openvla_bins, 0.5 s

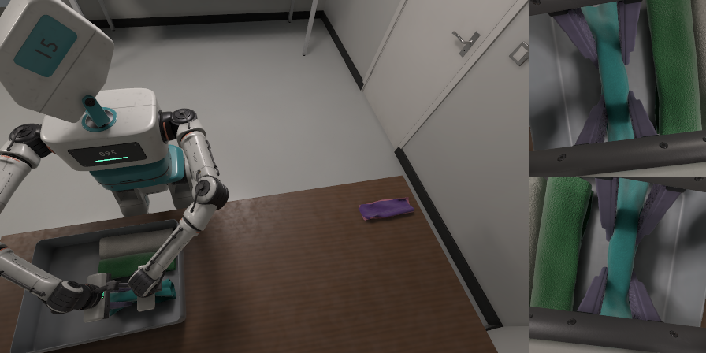R -484 425 919, 16 42 89, 19 87 -45, 33. L -413 415 930, -31 49 82, -20 -87 44, 31. Base. Camera 1888, 6 -51 -86

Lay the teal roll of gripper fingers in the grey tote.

122 116 152 130 127 129 47 122 116 152 129 128 129 44 128 128 128
